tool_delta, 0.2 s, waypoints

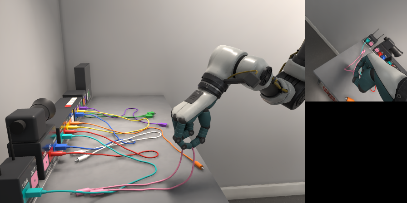R 88 260 528, 1 100 -3, -92 0 -39, 0, tips 18 42 106, 19 53 108, 7 45 63, -10 43 56, -22 42 51. Base. Camera 1132, 0 26 96, 100 0 0

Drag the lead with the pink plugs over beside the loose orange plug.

R507479535501499501501t506528473i508470470m500500500r500500500l501499501 B500500500
